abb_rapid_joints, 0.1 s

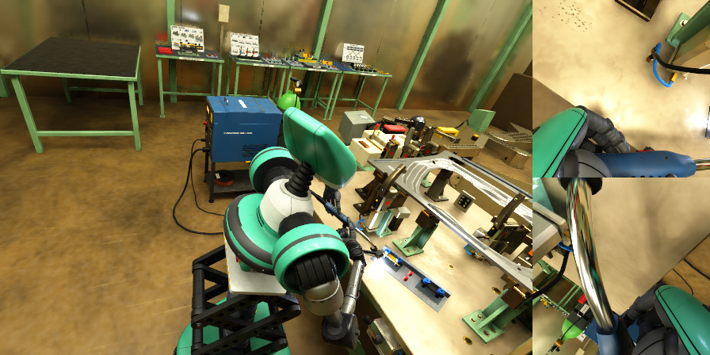R joints 38 14 -57 89 88 -29 115, 469 208 809, 13 90 42, 12 41 -90, 24, tips 15 19 124, 15 71 125, 6 45 62, -10 43 56, -22 42 51. L joints 6 56 9 127 68 -88 106, 442 254 830, 9 -78 -61, -36 -60 71, 27, tips 15 -26 124, 21 -68 125, 4 -68 126, -13 -67 122, -28 -66 108. Torso joints 173. Base. Camera -218 -621 1631, 25 80 -55, 97 -20 15
T_ROB_R: MoveAbsJ [38.5,13.7,-57.0,89.2,88.1,-29.2,115.4], vmax, fine, tool0;
T_ROB_R: g_MoveTo 24.0;
T_ROB_R: Set_thumb [14.6,19.3,124.2];
T_ROB_R: Set_index [14.9,71.2,124.9];
T_ROB_R: Set_middle [6.4,45.4,62.3];
T_ROB_R: Set_ring [-10.2,42.9,56.1];
T_ROB_R: Set_little [-21.9,42.0,50.6];
T_ROB_L: MoveAbsJ [5.8,55.8,8.6,126.8,67.9,-87.7,106.4], vmax, fine, tool0;
T_ROB_L: g_MoveTo 27.2;
T_ROB_L: Set_thumb [14.7,-25.9,124.3];
T_ROB_L: Set_index [20.9,-67.8,125.3];
T_ROB_L: Set_middle [3.8,-68.5,125.7];
T_ROB_L: Set_ring [-12.8,-67.1,122.0];
T_ROB_L: Set_little [-28.3,-66.3,108.5];
Set_torso [173.3];
Set_base [0.0,0.0,0.0];

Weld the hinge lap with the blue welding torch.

T_ROB_R: MoveAbsJ [38.3,13.4,-57.4,89.1,87.6,-29.0,115.6], vmax, fine, tool0;
T_ROB_R: g_MoveTo 8.6;
T_ROB_R: Set_thumb [17.1,56.2,111.3];
T_ROB_R: Set_index [19.7,40.0,113.7];
T_ROB_R: Set_middle [6.4,45.5,62.3];
T_ROB_R: Set_ring [-10.6,42.3,56.0];
T_ROB_R: Set_little [-21.5,42.0,50.4];
T_ROB_L: MoveAbsJ [6.0,56.5,8.6,127.4,67.4,-89.1,108.7], vmax, fine, tool0;
T_ROB_L: g_MoveTo 12.0;
T_ROB_L: Set_thumb [27.5,-60.8,110.2];
T_ROB_L: Set_index [19.9,-60.7,123.0];
T_ROB_L: Set_middle [4.9,-49.0,116.1];
T_ROB_L: Set_ring [-11.5,-62.1,120.8];
T_ROB_L: Set_little [-28.3,-62.3,108.8];
